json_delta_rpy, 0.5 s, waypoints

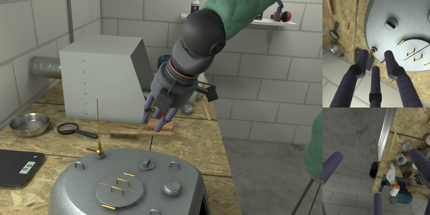R 494 6 468, 0 0 -100, 0 100 0, 102. L 341 663 293, 48 1 -88, -88 -1 -48, 30. Camera -78 1029 587, 66 -61 -42, -66 -75 6

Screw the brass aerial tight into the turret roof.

{"right": {"position": {"x": 0.4, "y": 0.4, "z": -0.1}, "rotation": {"roll": 0.1, "pitch": -0.1, "yaw": 0.0}}, "left": {"position": {"x": -6.9, "y": -6.4, "z": 7.1}, "rotation": {"roll": -0.3, "pitch": 0.2, "yaw": -0.2}}}
